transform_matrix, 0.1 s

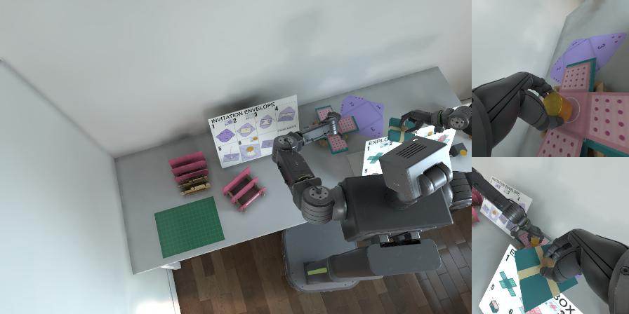R 390 -239 345, -17 37 -91, 90 44 0, 16, tips 12 24 104, 20 51 105, 4 53 104, -8 36 47, -19 35 43. L 555 -38 100, 11 -1 -99, -79 60 -10, 41, tips 11 -12 105, 20 -65 105, 4 -66 105, -8 -36 47, -18 -35 42. Base. Camera -131 428 1556, 36 2 -93, -9 -99 -5
right matrix: -0.399 0.900 -0.174 0.390 0.821 0.435 0.370 -0.239 0.409 0.004 -0.913 0.345; gripper: 0.016; thumb: 0.012 0.024 0.104; index: 0.020 0.051 0.105; middle: 0.004 0.053 0.104; ring: -0.008 0.036 0.047; little: -0.019 0.035 0.043
left matrix: -0.600 -0.792 0.112 0.555 -0.798 0.602 -0.015 -0.038 -0.056 -0.098 -0.994 0.100; gripper: 0.041; thumb: 0.011 -0.012 0.105; index: 0.020 -0.065 0.105; middle: 0.004 -0.066 0.105; ring: -0.008 -0.036 0.047; little: -0.018 -0.035 0.042
base: 0.000 0.000 0.000

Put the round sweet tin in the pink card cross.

right matrix: -0.399 0.900 -0.174 0.390 0.820 0.435 0.371 -0.239 0.410 0.005 -0.912 0.345; gripper: 0.000; thumb: 0.014 0.044 0.097; index: 0.018 0.042 0.102; middle: 0.004 0.042 0.100; little: -0.018 0.035 0.043
left matrix: -0.600 -0.792 0.112 0.555 -0.798 0.602 -0.014 -0.039 -0.056 -0.098 -0.994 0.099; gripper: 0.026; thumb: 0.016 -0.055 0.088; index: 0.018 -0.042 0.099; middle: 0.004 -0.042 0.097
